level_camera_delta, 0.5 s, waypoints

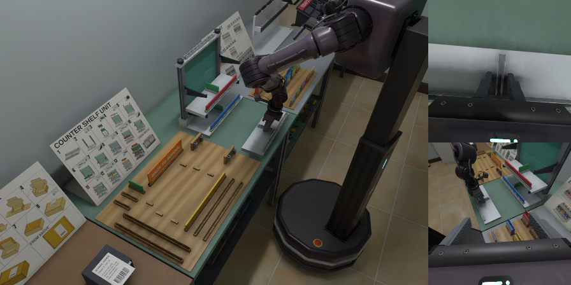R 436 824 1574, -66 54 -52, -62 0 79, 110. L 250 1111 1273, -15 99 8, 48 0 88, 29. Base. Camera 1137, 0 69 72, 100 0 0

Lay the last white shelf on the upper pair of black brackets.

R500500500 L500500500500500500471 B500500500
